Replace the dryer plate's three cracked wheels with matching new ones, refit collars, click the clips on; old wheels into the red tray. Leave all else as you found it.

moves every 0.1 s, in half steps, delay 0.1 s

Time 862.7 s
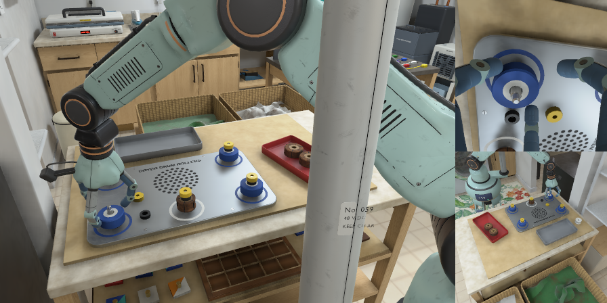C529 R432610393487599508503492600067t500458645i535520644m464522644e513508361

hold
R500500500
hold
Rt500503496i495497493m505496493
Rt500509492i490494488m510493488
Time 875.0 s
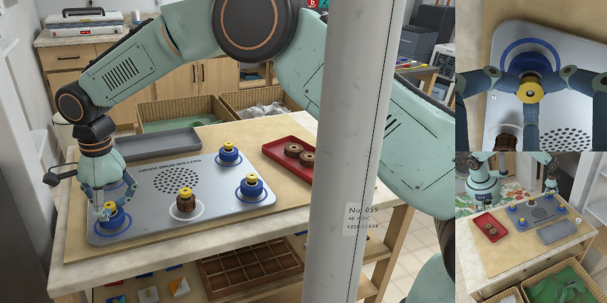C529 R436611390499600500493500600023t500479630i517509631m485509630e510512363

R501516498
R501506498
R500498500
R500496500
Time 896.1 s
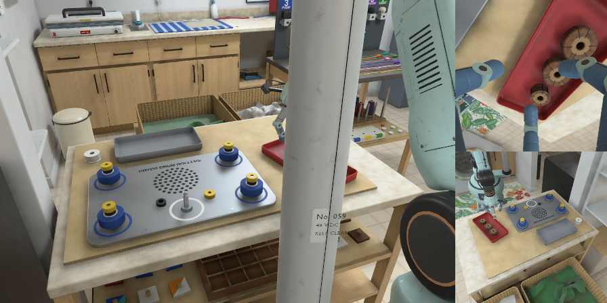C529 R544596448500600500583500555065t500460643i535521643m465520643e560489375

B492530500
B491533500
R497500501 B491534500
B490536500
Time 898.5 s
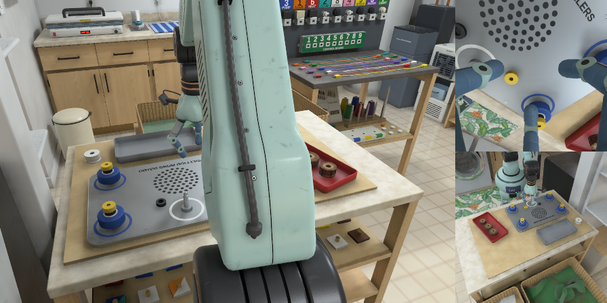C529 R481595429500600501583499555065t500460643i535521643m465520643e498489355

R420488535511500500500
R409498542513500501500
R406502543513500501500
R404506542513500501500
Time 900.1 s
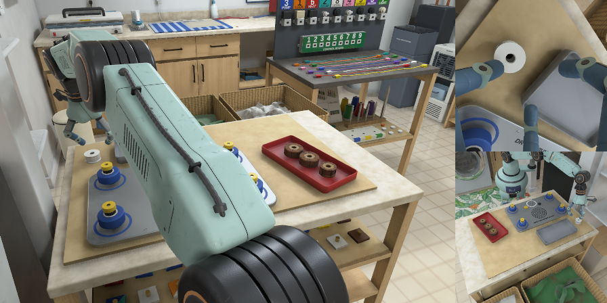C529 R404606464499595532584483552065t500460643i535521643m465520643e457536375

R491522507504498502500
R501510503
hold
R500500500
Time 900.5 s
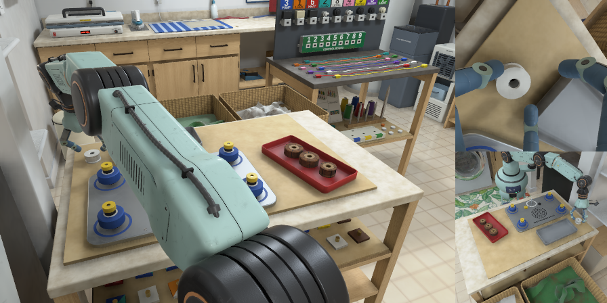C529 R400612466498593536583482552065t500460643i535521643m465520643e454543375

hold
R500502500
R497512503
R496522505
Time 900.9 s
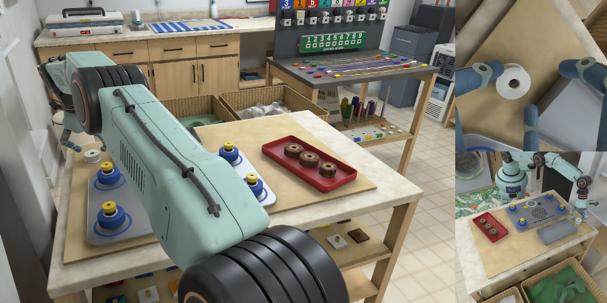C529 R400612466498593536583482552065t500460643i535521643m465520643e454543375

R497526503
R499522502
R500518500
R500514500
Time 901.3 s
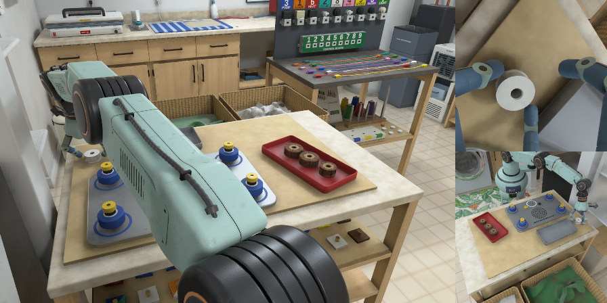C529 R399617467498593536583482552065t500460643i535521643m465520643e453548376

R500508500
hold
hold
R500502500t500502498i495497493m505497493
R500506500t500510493i490494490m510494490
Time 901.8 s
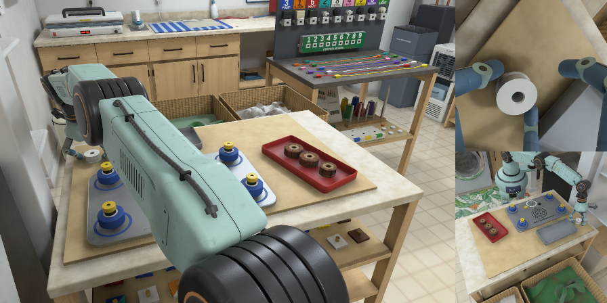C529 R399618467498593536583482552064t500460643i535520642m465520642e453548376

Rt500512491i490494492m509495492
Rt500506497i499499501m501500501
Rt500501501i499499503m502498502
Rt500502501i496498501m507494500
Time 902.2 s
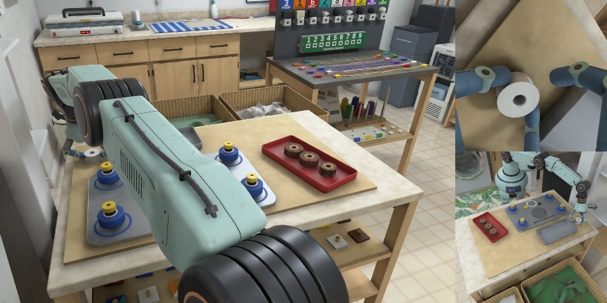C529 R399619467498593536583482552048t500468637i527515636m472518636e453549376

Rm508494497
Rt500506496i495497496m507494495
Rt500509493i494496492m507493491
R500496500t500509491
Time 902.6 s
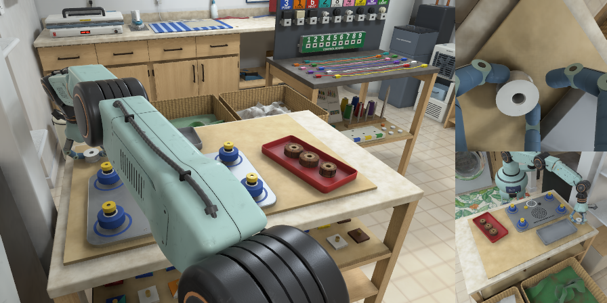C529 R399619467498593536583482552041t500467637i521512634m476516635e453549376

R500480500t500511493i496497496m507491494
R503462497t500510495i498499499m506490496
R520452483498492499500
R543450466496482498500
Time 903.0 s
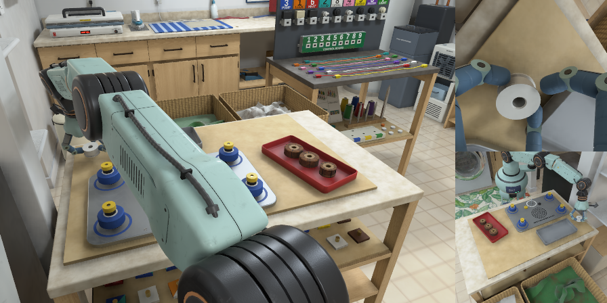C529 R400614466497593536583482553038t500468634i517509628m477518632e454546376

R562454450496478498500
R576462439496478498500m506488496
R582470430494480498500
R582476430494482498500
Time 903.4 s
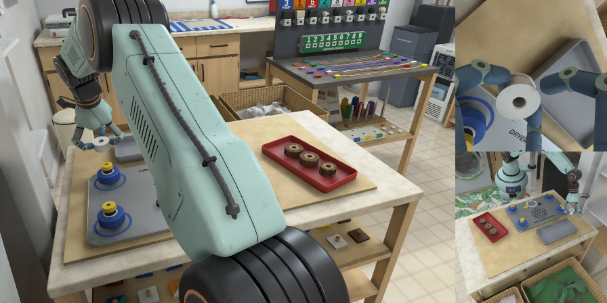C529 R414605455493594534573482566037t500468634i516509628m477518632e465517370

R581480432494482498500
R584482431494482498500
R583484433494482498500m505487496
R583486433494482498500
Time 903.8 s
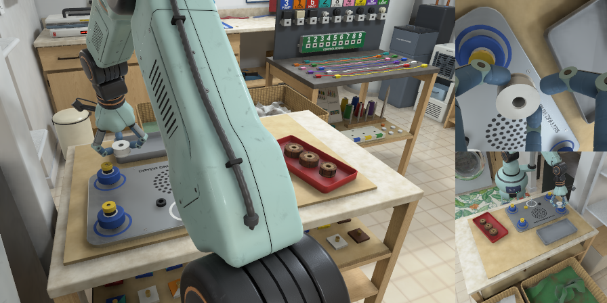C529 R432600440489595530563483576038t500468634i516509628m477518632e478498360

R584488431494480498500
R583490433494480498500
R583492433494482498500
R583496433494482498500
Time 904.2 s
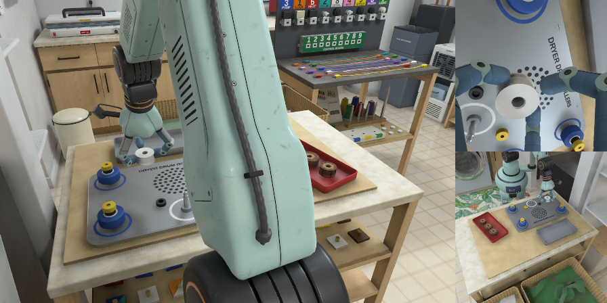C529 R450597424486596526550484585038t500468635i516509628m476517633e490486349

R583502433493480497500
R580508434493478497500
R564518447494478498500
R549526460496480498500
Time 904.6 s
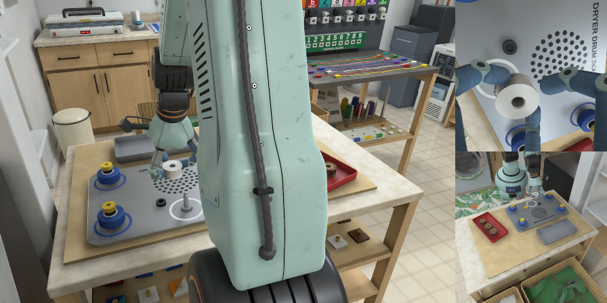C529 R468598410484597520536487592038t500468635i516509628m476517633e499479338

R526526480497488497500
R507520494
R500510500498500499500
R500504500
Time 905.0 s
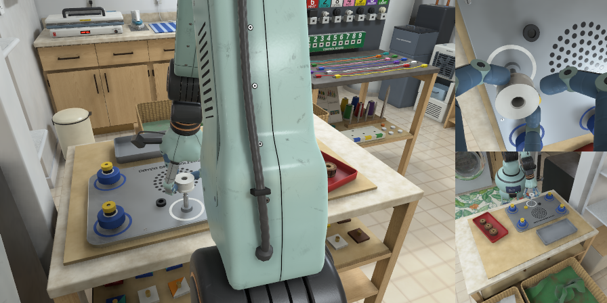C529 R473603406483597518529488595038t500468635i516509628m476517633e501479338

hold
hold
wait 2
R500502500501500498500
R500506500501500494500
